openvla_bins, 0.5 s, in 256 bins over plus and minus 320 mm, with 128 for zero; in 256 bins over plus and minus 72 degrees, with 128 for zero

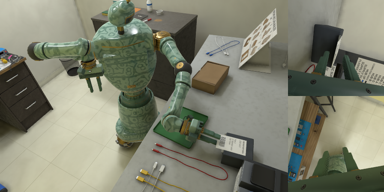R -239 -34 969, 12 86 49, -99 14 1, 34. L 312 188 845, 91 32 -25, 5 -69 -72, 34. Base. Camera 814, -11 -74 -66

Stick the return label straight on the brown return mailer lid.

128 128 128 128 128 128 78 131 128 127 128 128 128 80 128 128 128
